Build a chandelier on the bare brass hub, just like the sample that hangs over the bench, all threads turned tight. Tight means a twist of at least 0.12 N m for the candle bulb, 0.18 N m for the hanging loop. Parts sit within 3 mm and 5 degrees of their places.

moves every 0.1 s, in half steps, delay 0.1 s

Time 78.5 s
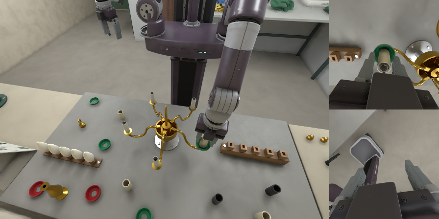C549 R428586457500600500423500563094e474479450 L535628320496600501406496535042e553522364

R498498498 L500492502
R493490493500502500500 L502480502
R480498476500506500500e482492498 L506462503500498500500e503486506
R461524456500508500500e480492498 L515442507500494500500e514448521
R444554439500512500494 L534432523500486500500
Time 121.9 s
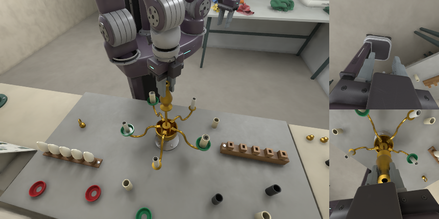C549 R500583342499600501424500435027e469477377 L581585478500600500556500417042e541479451

R498546500
R498556500
R500560500
R500562500
R500562500
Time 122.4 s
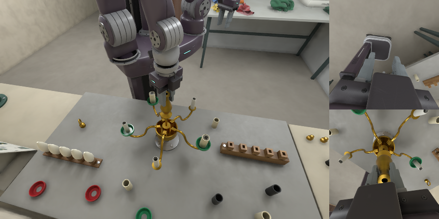C549 R500597342499600501424500435026e475481370 L581585478500600500556500417042e541479451

R500560500
R500558502
R500554502500500498500
R500542500
R500526500
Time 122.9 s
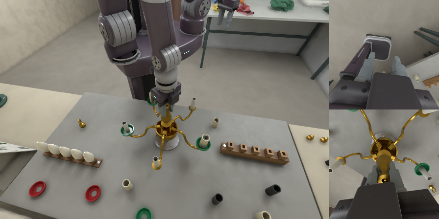C549 R500610342499600501424500435026e483490361 L580585478500600500556500417042e541479451

R500512500
hold
hold
R500502500500500500518
hold
hold
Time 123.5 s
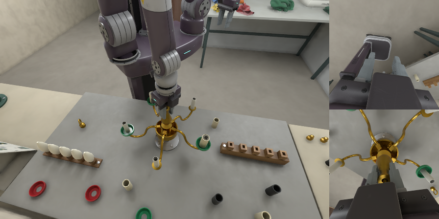C549 R500614342500600501424500435038e485492359 L581585478500600500556500417042e541479451

hold
R498500500
R498488500
R500472500
R500452500
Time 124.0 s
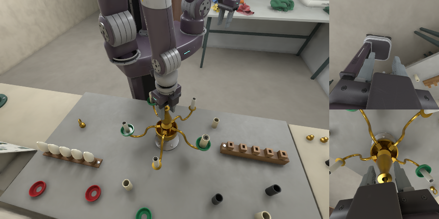C549 R500613342500600501424500435044e484491359 L581585477500600500556500417042e541479451

R499436494
R500436476500502500500
R499450450500506502507
R500486414502512502500
R497520384500518500511
